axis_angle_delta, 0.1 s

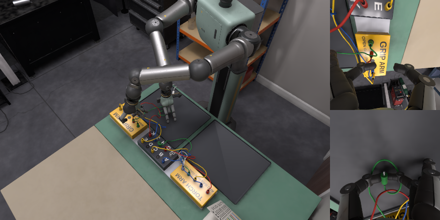R 487 129 13, 2 5 -100, 15 99 5, 6, tips 0 -14 127, 23 89 140, 0 9 130, -23 87 140. L 736 168 152, 20 -8 -98, 95 25 17, 36, tips 0 28 129, 23 -102 129, 0 -26 131, -23 -103 129. Base. Camera 914 938 1271, -27 -52 -81, -88 47 -1

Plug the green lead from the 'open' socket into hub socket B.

right position: -1.6 -0.2 1.8; rotation: -1.00 0.04 -0.02 0.4; gripper: 0.0; thumb: 0.0 1.6 -0.9; index: 0.0 -0.1 0.1; middle: 0.0 -2.8 -2.2; ring: 0.0 -0.7 0.4
left position: 0.0 0.0 0.0; gripper: 3.6; thumb: 0.0 0.0 0.0; index: 0.0 0.0 0.0; middle: 0.0 0.0 0.0; ring: 0.0 0.0 0.0
base: 0.0 0.0 0.0
